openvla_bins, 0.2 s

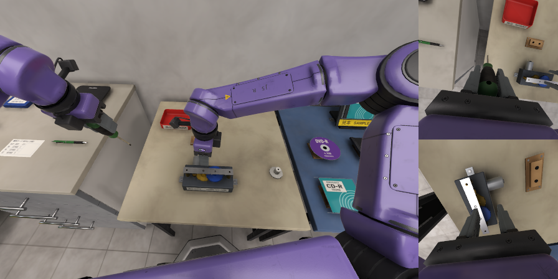R -13 55 525, 0 61 79, 13 -78 61, 40. L -292 -36 435, 2 34 94, 100 4 -4, 35. Base. Head -8 52. Camera 575, 0 -62 -79

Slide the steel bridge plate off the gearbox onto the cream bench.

131 138 121 127 123 123 109 128 128 128 128 128 128 69 128 128 128 128 128
